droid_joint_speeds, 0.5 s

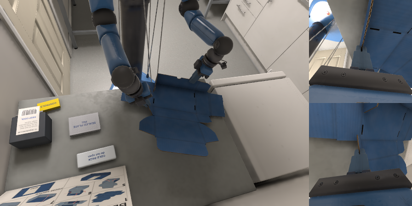R joints -1 13 85 27 -96 8, 522 -105 98, 2 45 -90, 6 89 45, 2. L joints 1 2 100 17 -104 -110, 442 161 88, -3 -28 -96, 92 -37 8, 2. Torso joints 839. Base. Camera 886 -272 756, -46 26 -85, 30 95 12

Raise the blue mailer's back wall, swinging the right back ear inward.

[-0.41, -0.39, 0.42, -0.76, 0.65, 0.17, 1.00, -0.28, -0.11, 0.09, -0.15, 0.11, 0.61, 0.99, 0.000, 0.000, 0.000, 0.000]
